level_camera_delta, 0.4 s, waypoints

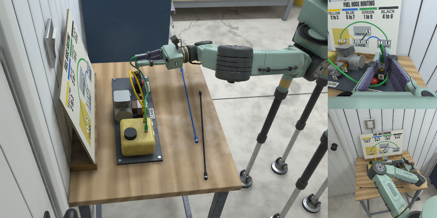R -43 738 976, -95 2 -31, -31 -1 95, 9. Base. Camera 845, 4 70 71, 100 -5 0

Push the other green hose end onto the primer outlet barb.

R500510499502500501491
